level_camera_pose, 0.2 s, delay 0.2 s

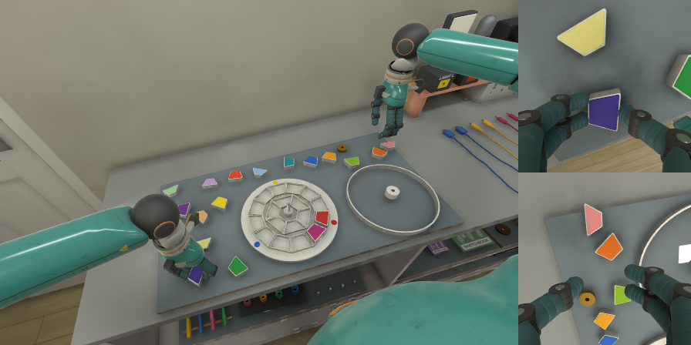R 310 472 584, -1 100 0, 15 0 -99, 42, tips 0 -31 146, 12 28 147, -12 28 147. L -196 555 214, -1 100 0, 97 0 -26, 28, tips 0 22 145, 12 -23 146, -12 -23 146. Base. Camera 591, -7 73 68, 100 9 0
R578618396499600500515500401042t500500500i500500500m500500500 L451639304499600500597500474028t500500500i500500500m500500500 B500500500

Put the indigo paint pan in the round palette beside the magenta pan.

L463632308499600500579501439013t500492498i500507498m500507498
